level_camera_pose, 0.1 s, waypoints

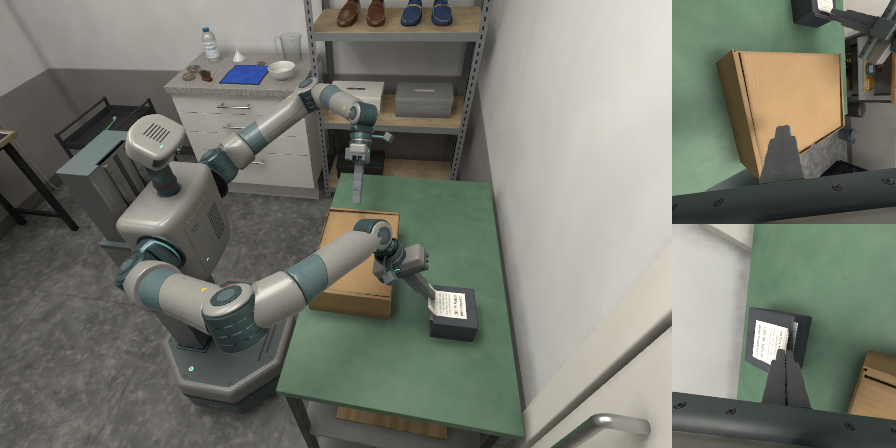R 187 824 538, 57 82 -10, -81 57 14, 0. L 13 767 852, -12 76 -63, -14 -65 -75, 0. Base. Camera 929, -5 71 70, 100 7 0
R547706384557582490419557514000 L503692463488576437486435425000 B500500500

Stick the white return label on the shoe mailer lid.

R547706384557582490419558514000 L504692463488576437486436425000 B500501500
